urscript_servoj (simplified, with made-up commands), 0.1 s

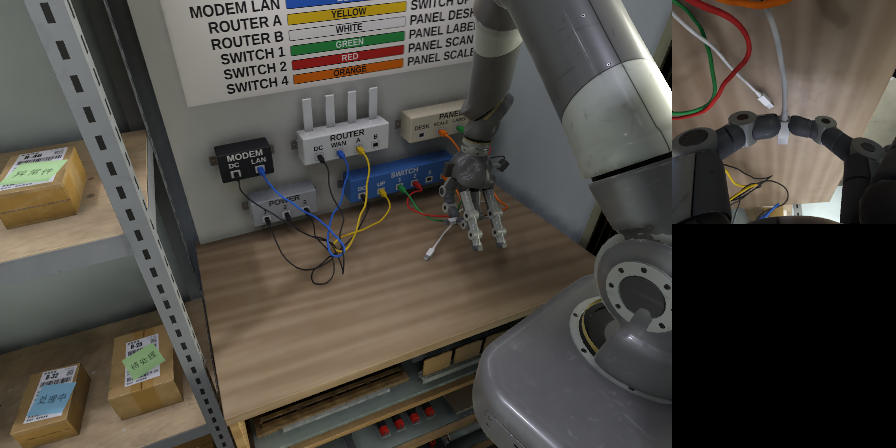R joints 10 43 -27 105 -130 -55 -26, 515 -236 121, -2 16 -99, -95 29 7, 7, tips 0 -16 157, 30 126 155, 0 14 160, -30 126 156. Torso joints 883. Base. Camera 2 438 711, 68 -44 -59, -56 -82 -4
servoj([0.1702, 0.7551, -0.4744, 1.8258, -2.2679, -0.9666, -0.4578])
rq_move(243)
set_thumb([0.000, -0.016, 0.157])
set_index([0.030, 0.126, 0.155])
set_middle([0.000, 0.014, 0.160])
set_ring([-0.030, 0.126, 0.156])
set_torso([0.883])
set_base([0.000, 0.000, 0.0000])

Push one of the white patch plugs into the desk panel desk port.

servoj([0.1573, 0.7443, -0.5244, 1.7872, -2.2005, -1.0175, -0.2001])
rq_move(255)
set_thumb([0.000, 0.004, 0.144])
set_index([0.030, 0.127, 0.156])
set_middle([0.000, -0.017, 0.138])
